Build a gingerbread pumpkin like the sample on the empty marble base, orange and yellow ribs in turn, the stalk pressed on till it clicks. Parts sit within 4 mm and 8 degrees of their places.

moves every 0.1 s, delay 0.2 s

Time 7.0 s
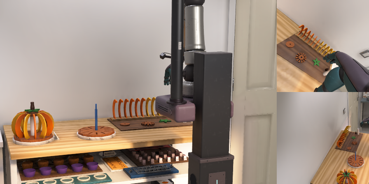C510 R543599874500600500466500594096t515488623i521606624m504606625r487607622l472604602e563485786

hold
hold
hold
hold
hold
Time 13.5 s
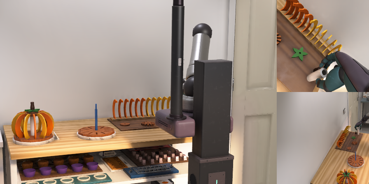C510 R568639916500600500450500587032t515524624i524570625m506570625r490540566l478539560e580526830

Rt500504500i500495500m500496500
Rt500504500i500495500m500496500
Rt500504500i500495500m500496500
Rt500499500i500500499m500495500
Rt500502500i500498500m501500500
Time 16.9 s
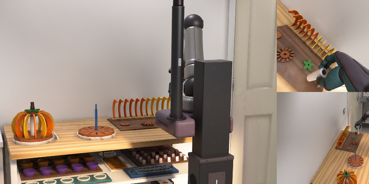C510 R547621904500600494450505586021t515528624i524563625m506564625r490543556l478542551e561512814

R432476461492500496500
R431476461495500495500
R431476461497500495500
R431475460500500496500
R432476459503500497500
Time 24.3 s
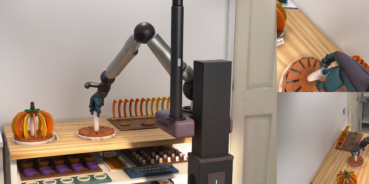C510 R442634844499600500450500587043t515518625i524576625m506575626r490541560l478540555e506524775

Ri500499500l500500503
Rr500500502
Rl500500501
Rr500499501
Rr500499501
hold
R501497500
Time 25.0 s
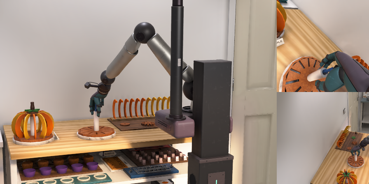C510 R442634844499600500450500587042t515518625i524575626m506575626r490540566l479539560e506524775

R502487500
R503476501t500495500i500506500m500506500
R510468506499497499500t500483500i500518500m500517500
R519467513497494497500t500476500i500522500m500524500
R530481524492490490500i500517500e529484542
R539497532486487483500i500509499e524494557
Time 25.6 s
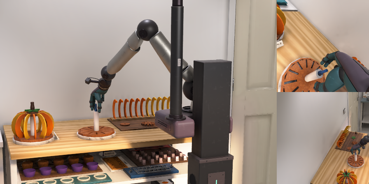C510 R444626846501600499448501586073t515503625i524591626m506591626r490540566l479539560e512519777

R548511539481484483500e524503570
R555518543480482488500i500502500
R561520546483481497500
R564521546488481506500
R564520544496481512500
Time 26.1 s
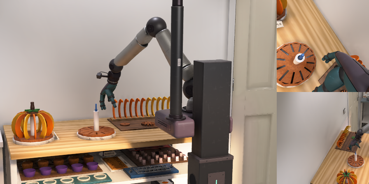C510 R463629861521595479434530569093t515493625i524601625m506600626r490540566l479539560e524518804

R562519541504482516500
R560519538511483517500
R558519536517483517500
R559519537518483514500e589524541
R561519541514482509500
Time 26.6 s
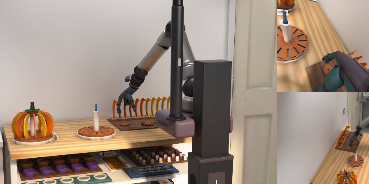C510 R487638877507599487414513550092t515493625i524601626m506600626r490540566l479539560e552522826

R560519541508482505500
R553518538504484502500
R543519529501487501500
R531519520501491500500
R519517512500494500500
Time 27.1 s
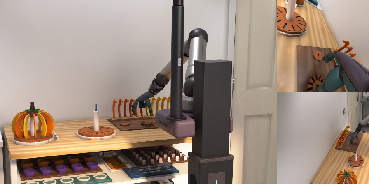C510 R508645893500600500404500530092t515493625i524601626m506600626r490540566l479539560e579535839

R510511506
hold
hold
hold
hold
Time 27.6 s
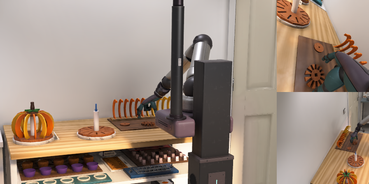C510 R513650897500600500403500524092t515493625i524601626m506600626r490540566l479539560e582540842

hold
R500499499
R499499499
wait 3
R500506499
R500512499
R501517499
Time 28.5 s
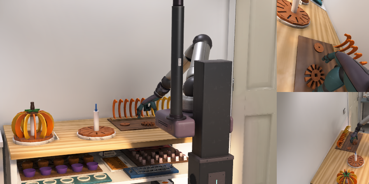C510 R513650897500600500403500525092t515493625i524601626m506600626r490540566l479539560e582540842

R501518499
R501517499
R500515499
R500510499
hold
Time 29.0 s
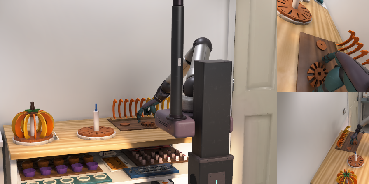C510 R513657897500600500403500525092t515493625i524601626m506600626r490540566l479539560e583545845

hold
Rt500504500i500496500m500496500
hold
Rt500504500i500496500m500496500
Rt500503500i500497500m500495500
Rt500504500i500497500
Ri500497500m500495500
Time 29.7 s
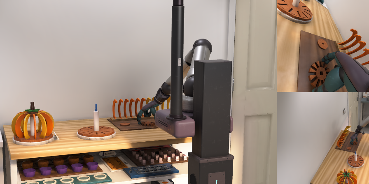C510 R513659897500600500403500524084t515498625i524596626m506597625r490540566l479539560e583546845

Rt500503500i500497500m500495500
Rt500503500i500497500m500495500
Rt500499500i500497500m500501500
Ri500497500m500501500
Rt500504500i500501500m500498500
Rt500510501i500499500m500495500r500500498l500500498
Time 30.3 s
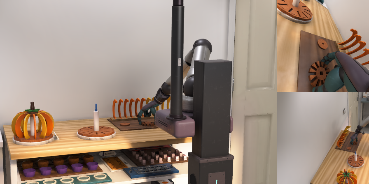C510 R513659897500600500403500524077t515500625i524591626m506592625r490540566l479539560e583546845

Rt500514500i500497500m500493499r500500497l501500497
Rt500511500i499495500
Rt500511500i499494500m500493499r500500497l501501497
Rm500493500r500500497
Rl500500498
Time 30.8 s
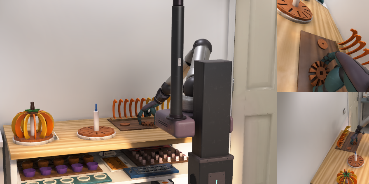C510 R513659897500600500403500525074t515503624i524591625m506591625r490540563l479539557e583546845

Rr500500497l500500498
hold
R498494498r500501497l500501498
R495485496500499500500
R484475489500498500500
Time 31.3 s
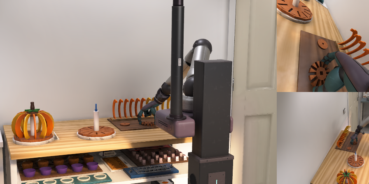C510 R513659897500600500403500525074t515502624i523591625m506591625r490540559l479540553e583546845

R468468479500496500500r499501498l500501498
R453464470500494500500
R443461464500492500500
R438459460500492500500r500502499
R437458459500492500500
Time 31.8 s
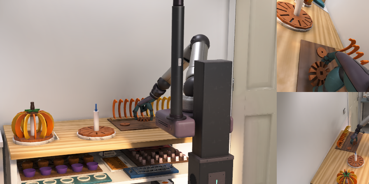C510 R502648890500600500402500520074t515502624i523591625m506591625r490541556l478541551e575536841

R436458459500492500500
R436458459500492500500
R436458459500492501500
R437457459500492501500
R437457459500491501500e461485476
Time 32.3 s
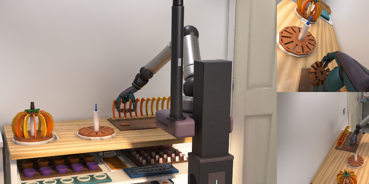C510 R479633876500600500400500510074t515502624i523591625m506591625r490543556l478541551e562528834

R437458458500491500500e460488476
R437461459500491500500
R438466460500492500500
R447478466500492500500
R461494474500493501500
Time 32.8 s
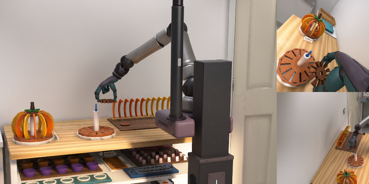C510 R452617859500600500400500498074t515502624i523591625m506591625r490543556l478541551e546521824

R477504483500495501500
R489506491
hold
hold
hold
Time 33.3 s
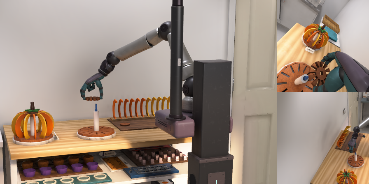C510 R436613849500600500401500489074t515502624i523591625m506591625r490543556l478541551e536524822

hold
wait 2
R503499500
R503498500
hold
hold
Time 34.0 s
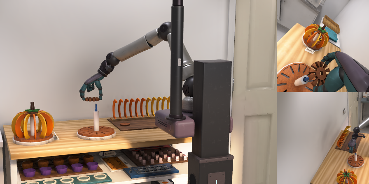C510 R436614849500600500401500489074t515502624i523591625m506591625r490543556l478541551e536524823

hold
R508502494
R514505489501499500500
R517509485
R517512486
R512515490501500500500
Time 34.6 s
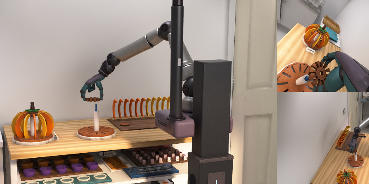C510 R439615847500600500401500488074t515502624i523591625m506591625r490543556l478541551e539522822

R507518494
R504519497
R502518499
R502513499
R501508499
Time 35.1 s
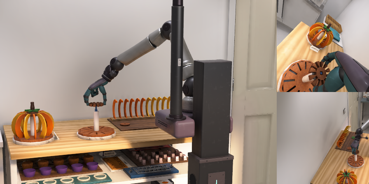C510 R442621844500600501401500488074t515502624i523591625m506591625r490543556l478541551e539523823

hold
R501501499
R502501500
R502501500
R502501500
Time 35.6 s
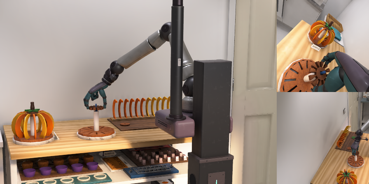C510 R442624844500600501401500488074t515502624i523591625m506591625r490543556l478541551e539524824

hold
hold
R501504499
R501508499
R502508499
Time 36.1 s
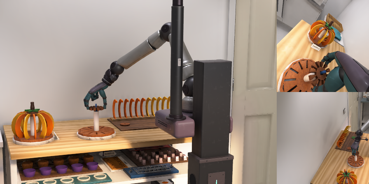C510 R442625844500600501401500488074t515502624i523591625m506591625r490543556l478541551e539524825

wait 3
Rt501508501i500496501m500495500
Rt500503500i500499500m500498500
Rt500499500i500501500m500501500
Rt500497500i500503500m500503500
Rt500495500i500505500m500505500
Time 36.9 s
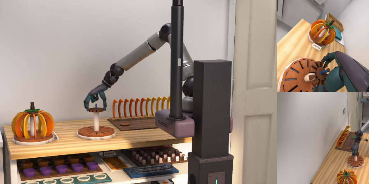C510 R442627844500600501401500488076t514502624i523593625m506593625r490543556l478541551e538525826

Rt500492500i500507500m500508500r500498504l500499504
Rt500494500i500505500m500506500l500499503
Ri500502500m500503500r500498507l501498506
Rt501500500l500499503
Rr500500504
Rr500500502l500500502
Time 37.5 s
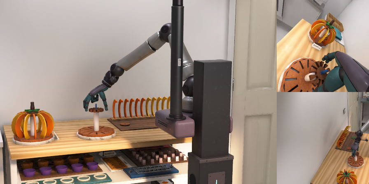C510 R442627844500600501401500488092t514493624i524600625m506600625r490541561l478540556e538525826

Rr500500502
Rr500500502
Rl501500502
hold
R501493500
R501482500
R504472507501500500500t500512500i500488500m500489500
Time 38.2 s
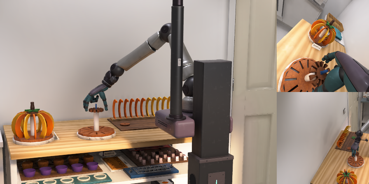C510 R442627844500600501401500488091t515494624i524599625m506600625r490541566l479539559e538525825

R509468519502499500500
R515474537504498501500t500510500i500489500m500489500
R521486555506496501500t500510500i500489500m500488500
R526496569508495501500t500511500i500489500m500488500
R529502575509494501500t500510500i500489500m500488500
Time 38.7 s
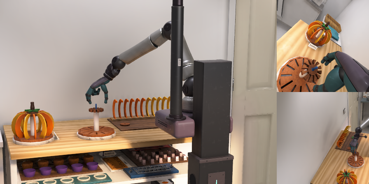C510 R445618852499600504401500487067t515506625i524587626m506588626r490541566l479539560e542523824

R530503577509494502500t500509500i500488500m500488500
R530504577509494502500t500509500i500488500m500488500
R530504578509494502500t500510500i500487500m500487500
R531505579509494502500t500511500i500494500m500494500
R531504579510494502500t500507500
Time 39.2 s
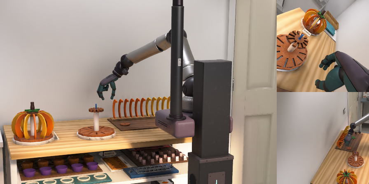C510 R456619886496598517403500478029t515523625i524566626m506566626r490541566l479539560e550533837

R530504577509495503500t500505499i500496499m500496499l500500499
R528504572509495502500t500504500i500498500m500497500l500499500
R525505563508496502500t500504499i500497499m500497499l500499500
R521506551507496502500t499500500i500501500m501500500l500500501
R516509537t499500500
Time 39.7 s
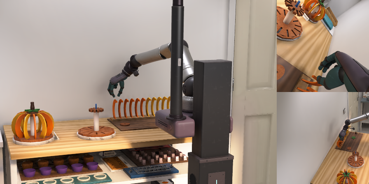C510 R467621917491596528405500470014t515532625i524561625m506561625r490541566l479539559e552549848

R511509524503498501500m500501500
R506507512
hold
hold
hold
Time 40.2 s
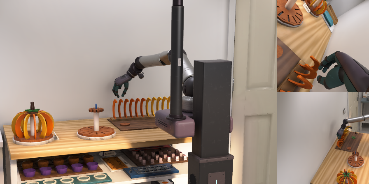C510 R471624928489594532405500467015t515532625i524561625m506561625r490541566l478539560e551558852

hold
hold
R500499499
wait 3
R501507499
R501516499
R501523499
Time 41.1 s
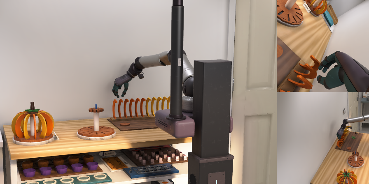C510 R471624928489594532405500467015t515532625i524561625m506561625r490541566l478539560e551558852

R501523499
R501516499
R501508498
hold
Rt500506500i500495500m500496500
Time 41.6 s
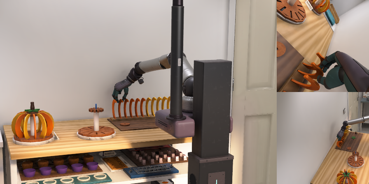C510 R471632928489594532405500467015t515532625i524561625m506561625r490541566l478539560e551562853

hold
Rt500506500i500495500m500496500
Rt500505500i500495500m500496500
Rt500505500i500495500m500496500
Rt500500499i500500499m500498500
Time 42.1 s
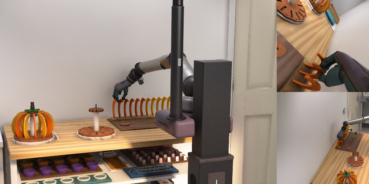C510 R471632928489594532405500467004t515538625i524556626m506557625r490541566l478539560e551562853

Rt501506498i499498499m500499499r500500499l500500499
Rr500500498l501500497
Rt501507498i499497499m500499499r500500497
Ri499496499m500498499r500500497
Rl500501498
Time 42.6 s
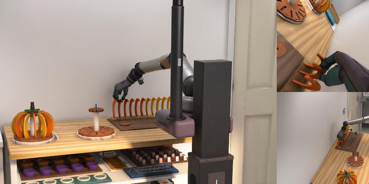C510 R471632928489594532405500467003t515539625i524556626m506557625r490541563l479539557e551562853

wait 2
R502489498500502500500
R503479496500504500500
R504470490500509500500
R505468482500514500500
R505472471499523500500
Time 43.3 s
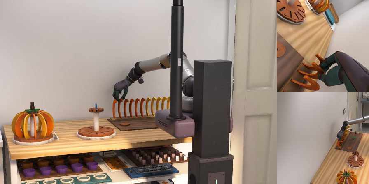C510 R471629928490594532405500470003t515538625i524556626m506557625r490541562l479540556e552557851

R503477460498531499500
R501485452496536498500
R497491449494538497500
R495496451490538492500
R493498454487538488500
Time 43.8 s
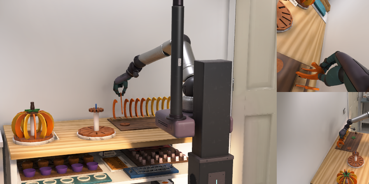C510 R473619914503595531400502506003t515539625i524556626m506557625r490541562l479540556e551532836

R491499454489538487500
R490499451495539489500
R491499448504538496500t500505499i500497499e442484428
R493499447511535503500e450485421
R494500448514534507500e455490418
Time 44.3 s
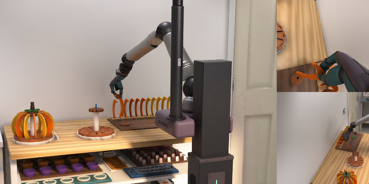C510 R470620896526596511415517550003t515539625i524556626m506557625r490541562l479540556e531523818

R494500448513534509500e458499418
R492501447509536508500
R491501445505538505500
R491501444502540503500
R491501443501540502500
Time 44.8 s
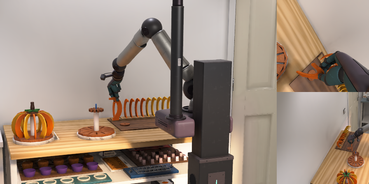C510 R467620873524596511454502589003t514538625i524555626m506557625r490541562l479540556e510521780

R491502443500540501500
R491502444500539501500
R493503450500536501500
R494503457500531500500
R496504466500524500500
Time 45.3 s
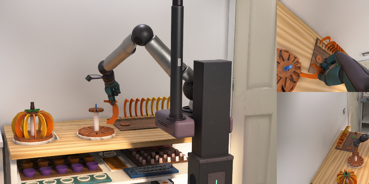C510 R463621850523597499507500600003t514538625i524555626m506557625r490541562l479540556e502528762

R497505474499517500500
R499508481499512500500
R499510486499509500500
R500508491500506500500
hold
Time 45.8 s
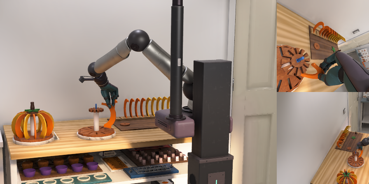C510 R461623839521598492535500594003t514538625i524555626m506557625r490541562l479540556e499532758

hold
R501500499
hold
hold
hold
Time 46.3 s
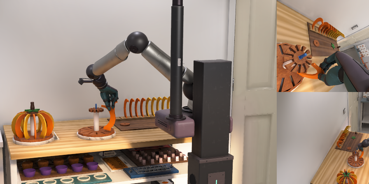C510 R461625836521597491540500592003t514538625i524555626m506557625r490541562l479540556e497534758

R501501500501503500500t502505498
R501503500502506500500
R501503500502506500500
hold
R502502500
hold
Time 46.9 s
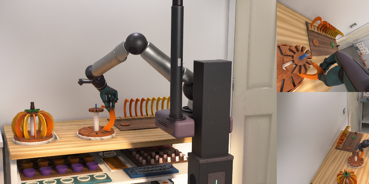C510 R461626837520598492544498590003t515538624i524555626m506557625r490541562l479540556e496536758

R501502499
R501502499
R501502499
R501502499
hold
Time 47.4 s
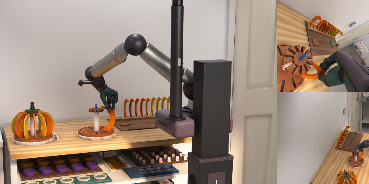C510 R461627837520598492545498589003t515538624i524555626m506556625r490541562l479540556e496536758

hold
R501499499500499500500
R501497499500498500500
R502496499
R502495500500499501500
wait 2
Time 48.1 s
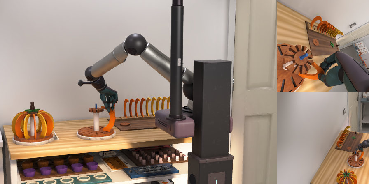C510 R461627836520598492544498590003t515538624i524555626m506556625r490541562l479540556e496536757

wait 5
R502499500
hold
Rt500505499i499497499
hold
hold
R501500499502500499500
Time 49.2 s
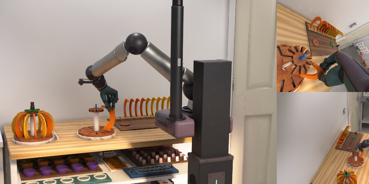C510 R461626837520598492543498590003t515538625i524555626m506556625r490541562l479540556e497535757

R501500499503500499500
R501501498
R501501499
hold
R502501500
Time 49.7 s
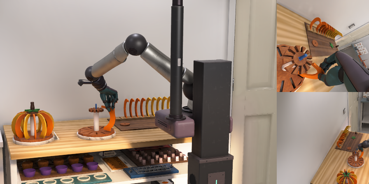C510 R461626837521598495543496590003t515538625i524555626m506557625r490541562l479540556e496536756

R501502499
R502502499
R501502499
R501503499
hold
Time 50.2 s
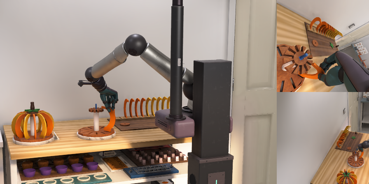C510 R461627837521598495543495590003t514538625i524555626m506556625r490541562l479540556e496537756

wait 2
R502499500500501500500
R502497501499503500500
R502496501
R501495501
hold
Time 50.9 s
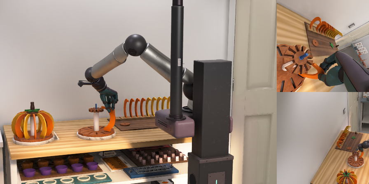C510 R461627837521598494545496589003t514538625i524555626m506556625r490541562l479540556e495537757

hold
hold
hold
hold
R501500499
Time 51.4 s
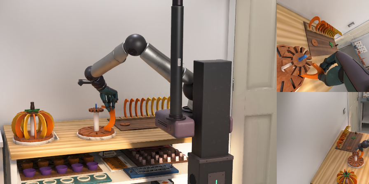C510 R461626837521598494546496589003t514538625i524555626m506557625r490541562l479540556e496537757

R501501499
hold
R501501499
R502501499
R502502499
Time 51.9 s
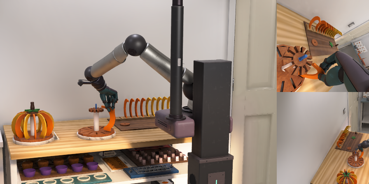C510 R461626837521598494546496589003t514538625i524555626m506557625r490541562l479540556e495537757

R502502500
R501503500
hold
hold
R501500499
